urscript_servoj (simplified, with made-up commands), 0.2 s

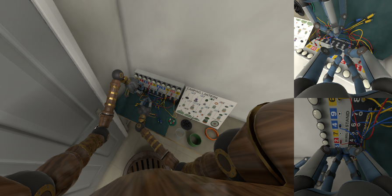R joints 1 -10 -32 91 -100 -55 -36, 644 -120 145, 91 -40 0, 29 65 -71, 5, tips 0 -15 178, 13 0 180, 0 10 179, -11 0 179. L joints 5 27 -26 95 40 -96 -42, 703 -63 239, 11 -55 -83, -21 80 -56, 16, tips 0 18 178, 17 0 177, 0 -17 177, -16 0 178. Torso joints 511. Base. Head -10 54. Camera 107 -13 945, 57 -11 -81, -18 -98 0
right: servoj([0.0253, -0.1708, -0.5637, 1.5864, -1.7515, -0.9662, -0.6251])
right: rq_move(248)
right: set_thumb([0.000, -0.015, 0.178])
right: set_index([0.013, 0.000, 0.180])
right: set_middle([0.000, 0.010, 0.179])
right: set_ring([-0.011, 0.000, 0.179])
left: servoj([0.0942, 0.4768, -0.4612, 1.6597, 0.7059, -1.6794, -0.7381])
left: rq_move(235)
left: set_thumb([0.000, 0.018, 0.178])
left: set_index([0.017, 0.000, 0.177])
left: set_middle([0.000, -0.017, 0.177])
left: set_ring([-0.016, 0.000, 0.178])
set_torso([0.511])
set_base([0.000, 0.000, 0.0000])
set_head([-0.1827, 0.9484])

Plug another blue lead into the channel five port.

right: servoj([0.0327, -0.0753, -0.6258, 1.4835, -1.6246, -1.1165, -0.6423])
right: rq_move(255)
right: set_thumb([0.000, 0.002, 0.168])
right: set_index([-0.016, 0.000, 0.161])
right: set_middle([0.000, -0.016, 0.161])
right: set_ring([0.018, 0.000, 0.160])
left: servoj([0.0987, 0.4864, -0.4988, 1.7120, 0.6009, -1.6933, -0.7381])
left: rq_move(231)
left: set_thumb([0.000, 0.019, 0.179])
left: set_index([0.020, 0.000, 0.179])
left: set_middle([0.000, -0.019, 0.179])
left: set_ring([-0.019, 0.000, 0.179])
set_base([0.000, 0.000, -0.0001])
set_head([-0.1824, 0.9468])
